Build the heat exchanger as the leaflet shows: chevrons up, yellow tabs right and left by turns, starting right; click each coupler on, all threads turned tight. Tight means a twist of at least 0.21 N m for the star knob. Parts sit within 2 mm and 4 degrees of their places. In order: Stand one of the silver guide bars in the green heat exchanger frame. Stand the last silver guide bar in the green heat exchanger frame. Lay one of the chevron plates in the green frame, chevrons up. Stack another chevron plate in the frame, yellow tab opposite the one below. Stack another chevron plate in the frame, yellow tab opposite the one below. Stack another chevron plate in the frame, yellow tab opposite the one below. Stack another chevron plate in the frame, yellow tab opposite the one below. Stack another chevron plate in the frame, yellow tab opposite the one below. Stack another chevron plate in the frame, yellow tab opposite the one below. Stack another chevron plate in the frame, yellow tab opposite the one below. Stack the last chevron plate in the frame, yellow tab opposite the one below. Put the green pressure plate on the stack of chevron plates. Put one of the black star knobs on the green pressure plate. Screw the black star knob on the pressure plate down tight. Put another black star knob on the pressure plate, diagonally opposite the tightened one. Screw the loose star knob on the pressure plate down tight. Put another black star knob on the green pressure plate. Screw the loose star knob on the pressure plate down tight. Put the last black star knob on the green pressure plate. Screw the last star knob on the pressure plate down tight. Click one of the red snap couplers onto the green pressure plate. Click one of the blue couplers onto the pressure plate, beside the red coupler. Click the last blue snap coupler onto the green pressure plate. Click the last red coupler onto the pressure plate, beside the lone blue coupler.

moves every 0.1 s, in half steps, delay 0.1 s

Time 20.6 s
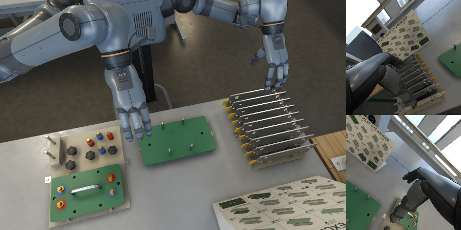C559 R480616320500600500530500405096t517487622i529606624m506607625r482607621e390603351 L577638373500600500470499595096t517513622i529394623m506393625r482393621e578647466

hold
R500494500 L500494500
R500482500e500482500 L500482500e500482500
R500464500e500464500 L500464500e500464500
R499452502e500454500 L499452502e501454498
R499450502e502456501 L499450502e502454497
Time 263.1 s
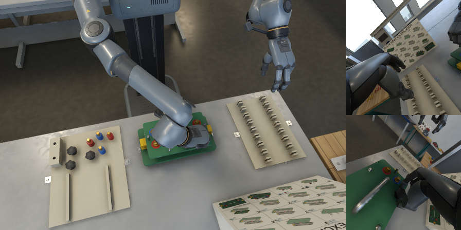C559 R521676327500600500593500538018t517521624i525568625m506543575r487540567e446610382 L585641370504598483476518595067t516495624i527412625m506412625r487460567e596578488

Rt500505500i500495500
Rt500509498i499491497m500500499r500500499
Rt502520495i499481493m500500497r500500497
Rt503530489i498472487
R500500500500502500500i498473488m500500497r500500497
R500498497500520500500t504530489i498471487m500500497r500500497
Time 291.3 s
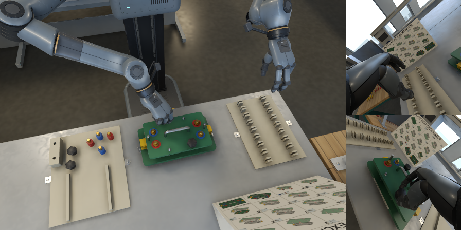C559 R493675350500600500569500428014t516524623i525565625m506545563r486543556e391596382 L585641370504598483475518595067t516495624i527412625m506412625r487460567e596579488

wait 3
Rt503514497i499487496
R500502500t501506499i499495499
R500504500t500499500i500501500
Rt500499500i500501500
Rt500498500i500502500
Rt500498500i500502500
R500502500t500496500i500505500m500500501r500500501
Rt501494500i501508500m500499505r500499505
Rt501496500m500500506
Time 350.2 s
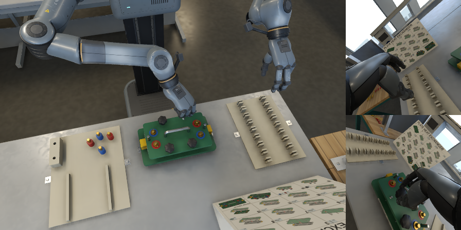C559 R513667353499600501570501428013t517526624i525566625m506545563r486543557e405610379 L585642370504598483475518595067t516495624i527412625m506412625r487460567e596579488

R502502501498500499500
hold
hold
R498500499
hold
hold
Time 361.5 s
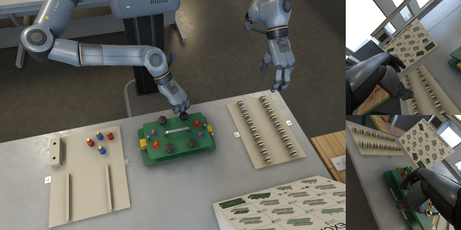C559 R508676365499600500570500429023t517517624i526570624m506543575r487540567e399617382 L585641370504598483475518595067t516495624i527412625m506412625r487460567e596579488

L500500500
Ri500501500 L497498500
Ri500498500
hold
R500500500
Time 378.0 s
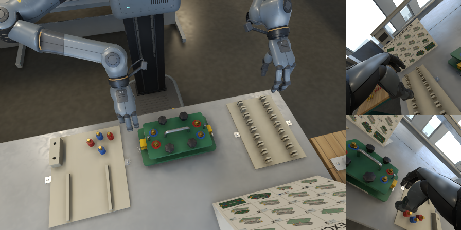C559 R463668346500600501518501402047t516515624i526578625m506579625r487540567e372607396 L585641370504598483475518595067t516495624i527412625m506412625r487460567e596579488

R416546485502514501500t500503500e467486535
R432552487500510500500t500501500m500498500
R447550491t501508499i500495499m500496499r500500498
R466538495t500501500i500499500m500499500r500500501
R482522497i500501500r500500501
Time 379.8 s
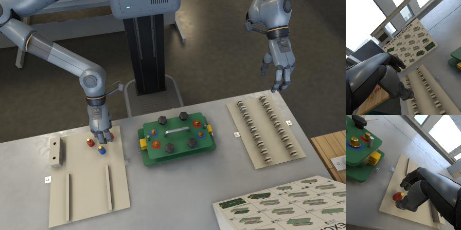C559 R441688342500600501506501400039t517519624i526574625m506574624r487540567e363608406 L585641370504598483475518595067t516495624i527412625m506412625r487460567e596579488

R499524502
R500518500
R500510500
hold
hold
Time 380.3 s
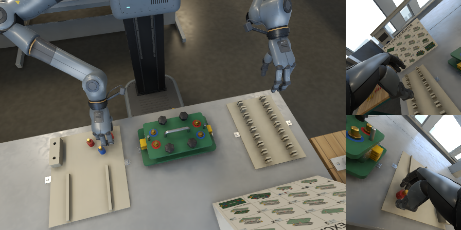C559 R441693342500600501506501400039t517519624i526574625m506574624r487540567e364612406 L585641370504598483475518595067t516495624i527412625m506412625r487460567e596579488

R500500500t500503500i500497500m500498500
Rt500505500i500495500m500495500
Rt500505500
Rt500505500i500495500m500495500
Rt500504500i500495500m500495500
Rt500504500i500495500m500495500
Rt500504500i500495500m500495500
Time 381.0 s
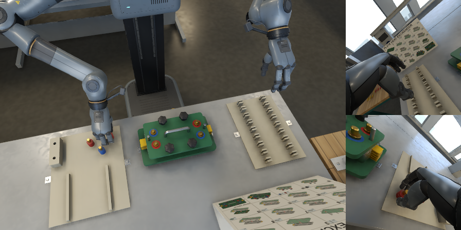C559 R441693342500600501506501400025t517526624i525567625m506567624r487540567e364612406 L585641370504598483475518595067t516495624i527412625m506412625r487460567e596579488

Rt500504500i500495500m500495500
Rt500502500i500495500m500495500
Ri500499500m500499500
Rt501508498i500498499m500498499r500500499
Rt501514496i500495498m500496497r500500497
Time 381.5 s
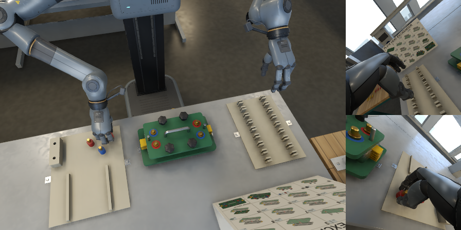C559 R441693342500600500506500400018t517528624i525562625m506562625r487540567e364612406 L585641370504598483475518595067t516495624i527412625m506412625r487460567e596579488

Rt501517495i499493498m500493497
Ri499493498m500493497r500500497
Ri499492497m500492497r500500497
Rr500500497
Rr500500497
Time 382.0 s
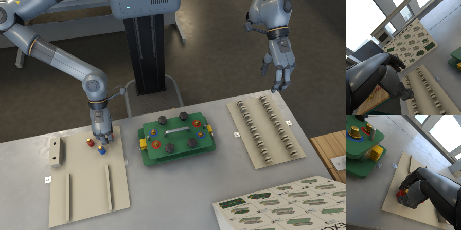C559 R441693342500600501506501400015t517530623i525562625m506563624r487540563e364612406 L585641370504598483475518595067t516495624i527412625m506412625r487460567e596579488

R500496500
R500480500r500501497
R500458500
R504432501e492460501
R510412500t502515496r500501498e493450500
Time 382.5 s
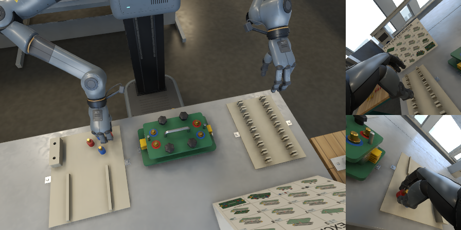C559 R441689342500600500506500400015t517530623i525562624m506563624r487541558e363610406 L585641370504598483475518595067t516495624i527412625m506412625r487460567e596579488

R522402501e498456496
R538404503e508464486
R566426505
R591454508500502500500
R606476509500504500500
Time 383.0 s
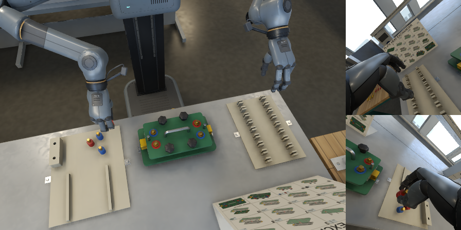C559 R449666342500600500506500400015t517530623i525562624m506562624r487542556e365601402 L585641370504598483475518595067t516495624i527412625m506412625r487460567e596579488

R610486510500504500500
R612490511500504500500e598534436
R612492511500504500500e600522442
R612494511500504500500
R612496511
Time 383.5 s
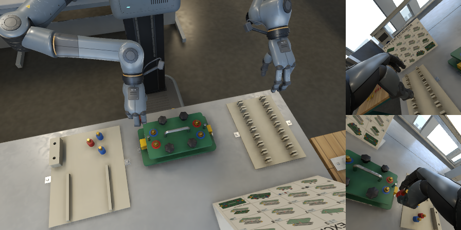C559 R478662345500600501502501400015t517530623i525562624m506562624r487542556e387610385 L585641370504598483475518595067t516495624i527412625m506412625r487460567e596579488

R612498511500504500500
R610500510
R609500511498504499500e611504488
R606504512e608498496
R593516509498502499500
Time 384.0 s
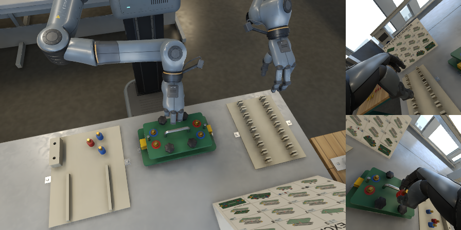C559 R508662347499600501499501400015t517530623i525562624m506562624r487542556e417614378 L585641370504598483475518595067t516495624i527412625m506412625r487460567e596579488

R571530508
R545526503
R522518501
R507508500
hold
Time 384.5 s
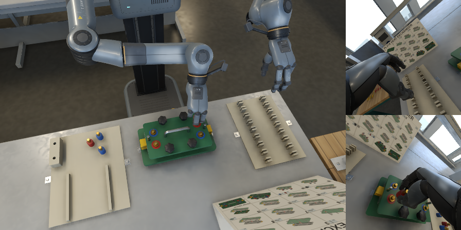C559 R525667349499600501498501400015t517530623i525562624m506562624r487542556e434616380 L585642370504598483475518595067t516495624i527412625m506412625r487460567e596579488

hold
hold
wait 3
R504510505
R510520510498502499500
R508520509
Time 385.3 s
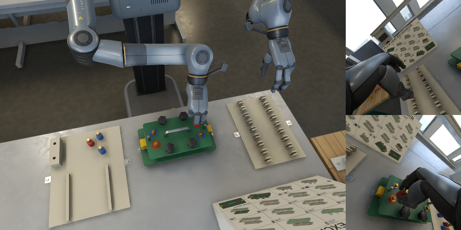C559 R526668349500600501498501400015t517530623i525562624m506562624r487542556e435617380 L585641370504598483475518595067t516495624i527412625m506412625r487460567e596579488

R503516502
R500512500
R498512499
R500514500
R500516500
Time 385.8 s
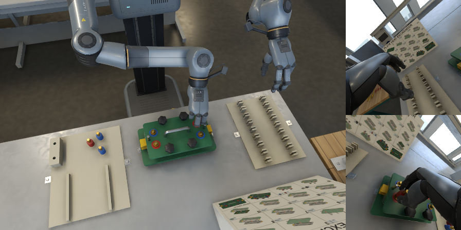C559 R527672350500600500497500400015t517530623i525562624m506562624r487542556e436619381 L585641370504598483475518595067t516495624i527412625m506412625r487460567e596579488

hold
hold
hold
R500508500t502523492i499489497m500489496r500501500
R500516500t503528489i499486495m500486494e503500500
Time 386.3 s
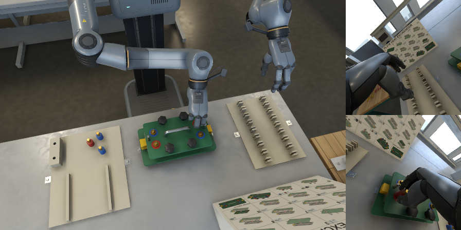C559 R527674350500600500497500400015t517530623i525562624m506562624r487542556e436620381 L585641370504598483475518595067t516495624i527412625m506412625r487460567e596579488

R500520500t503529488
R499526502i499486495m500486494
R500530500
R500530500
R500520500
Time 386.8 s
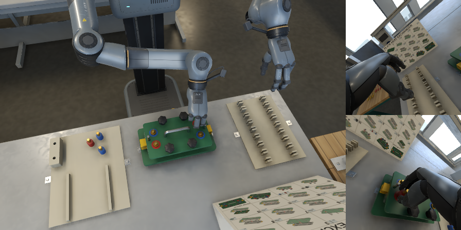C559 R527676350501600499497499400014t516531623i525561624m506562624r486543556e436620382 L585641370504598483475518595067t516495624i527412625m506412625r487460567e596579488

R500510500
R500502500
R500494500
R500494500
hold
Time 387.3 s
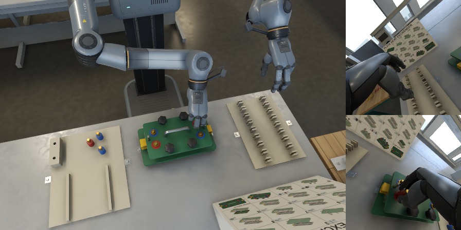C559 R527675350500600500497500400014t516531623i525561624m506562624r486543556e436620381 L585642370504598483475518595067t516495624i527412625m506412625r487460567e596579488

hold
Rt502515496i499493498m500493497
R502498501t500499500i500499500m500499500
Ri500501500m500501500
R502496501t500499500i500502500m500502500
R502480501t500499500i500502500m500502500
R496462499t500498500i500502500m500502500
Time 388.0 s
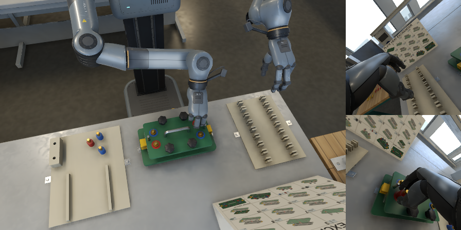C559 R527675350500600500497500400019t516528623i525563625m506564625r486543556e436620381 L585641370504598483475518595067t516495624i527412625m506412625r487460567e596579488

R469456492500498503500t500496500i500505500m500505499r500499504e470478487
R439462485t501498500i500503500m500502500r500499505e439480485
R414478476500498500500t501494500i501508500m500506500r500499505e415486487
R400498473501496498500t501494500i501507500m500506500r500499505e399496495
R396508472t500495500r500499505e396496502
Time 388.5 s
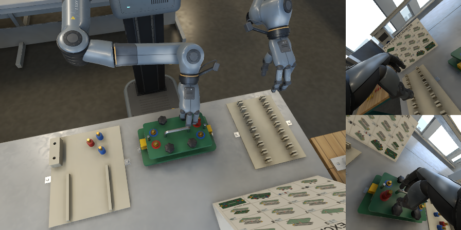C559 R516666347500600499499499400028t517524623i525568625m506569625r487542561e424616378 L585641370504598483475518595067t516495624i527412625m506412625r487460567e596579488

R396508472502498501500r500499504e398492509
R396506472502496501500i500501500e401486516
R396508472
R396508472500498500500
R396508472500496500500
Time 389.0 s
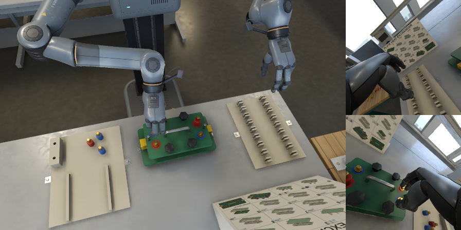C559 R488668340500600500502500400038t517519623i526574625m506574624r487540566e397613382 L585641370504598483475518595067t516495624i527412625m506412625r487460567e596579488

R396506472e417472538
R396506472500498500500e426464539
R396508472502496501500e428470546
R396510472e438472546
R399524475500498500500e447476545
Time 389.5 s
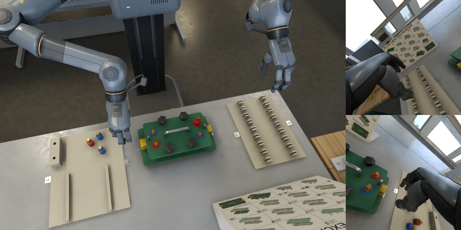C559 R460670333500600500505500400038t517519623i526574625m506574624r487540566e375607393 L585641370504598483475518595067t516495624i527412625m506412625r487460567e596579488

R406536475
R424548481500498500500
R444548485
R464540491
R481524496
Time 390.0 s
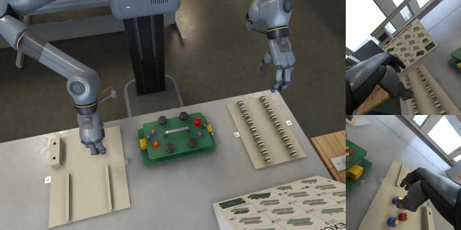C559 R437679327500600500507500400038t517519623i526574625m506574624r487540566e365604403 L585641370504598483475518595067t516495624i527412625m506412625r487460567e596579488

R494510498
R498502499
hold
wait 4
R500508500
R500518500
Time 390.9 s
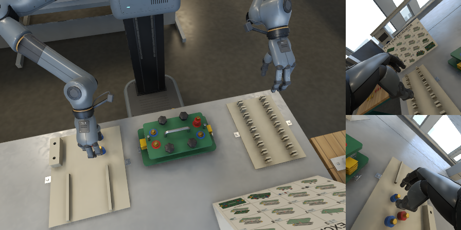C559 R435683326500600500507500400038t517519623i526574625m506574624r487540566e364605403 L585641370504598483475518595067t516495624i527412625m506412625r487460567e596579488

R499526502
R499530502
R497532500
R500530500
R500526500
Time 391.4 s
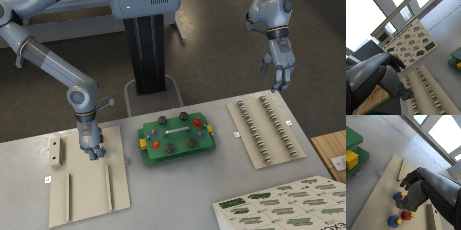C559 R435689326500600500507500400038t517519623i526574625m506574624r487540566e365609403 L585641370504598483475518595067t516495624i527412625m506412625r487460567e596579488

R500518500
R500510500
hold
hold
Rt500503500i500497500m500497500
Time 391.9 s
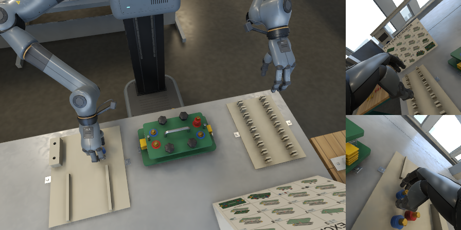C559 R435693326500600500507500400038t517519623i526574625m506574624r487540566e366611403 L585641370504598483475518595067t516495624i527412625m506412625r487460567e596579488

Rt500505500i500495500m500495500
Rt500505500i500495500
Rt500504500i499495500m500495500
Rt500504500i499495500m500495500
Ri499495500m500495500
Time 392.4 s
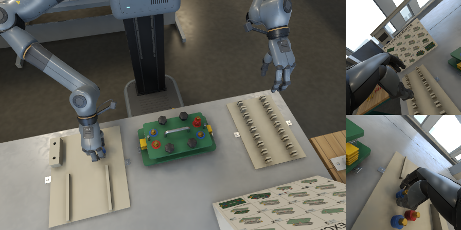C559 R435693326500600500507500400026t517525623i525568625m506568624r487540566e366611403 L585641370504598483475518595067t516495624i527412625m506412625r487460567e596579488

Rt500504500i499494500m500495500
Rt500504500i499494500m500495500
Rt500504500i499494500m500495500
Rt500501500i500498500m500499500
Rt501508498i500496498m500498498r500500499
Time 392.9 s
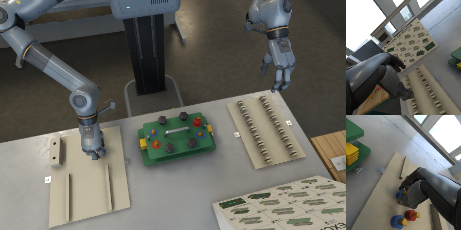C559 R435693326500600500507500400018t517527624i525561626m506562625r487540566e366611403 L585641370504598483475518595067t516495624i527412625m506412625r487460567e596579488

Rt501514496i500494497m500496497r500500497
Rt502517495i499492497m500494497
Rr500500497
Ri499491498m500493498r500500497
Ri499490497r500500497
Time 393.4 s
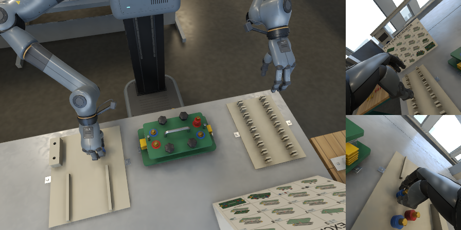C559 R435693326500600500507500400015t516530623i525562625m506562624r487540563e366611403 L585641370504598483475518595067t516495624i527412625m506412625r487460567e596579488

Rr500500497
R500496500
R500480500i499491497m500493497r500501497
R500458500e496472499
R504434501e492458501
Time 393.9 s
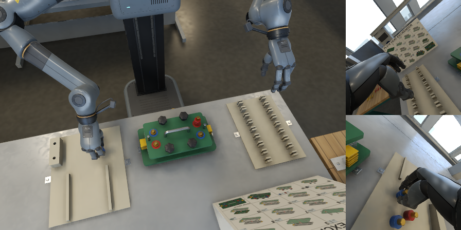C559 R435691326500600500507500400015t516530623i525561625m506562624r487541558e366610403 L585641370504598483475518595067t516495624i527412625m506412625r487460567e596579488

R509416502r500501499e490452503
R522404501
R538404503500498500500
R564426508502494501500
R587452510502490501500
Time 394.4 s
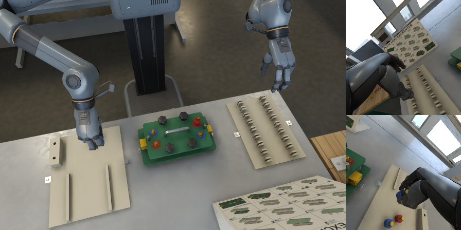C559 R441668327500600500508500400015t516530623i525561625m506562624r487542557e365600403 L585641370504598483475518595067t516495624i527412625m506412625r487460567e596579488

R604474510500488500500
R607486510500488500500e557520450
R609492511500486500500e564520451
R609492511500486500500e570520453
R609494514500486500500e575520456
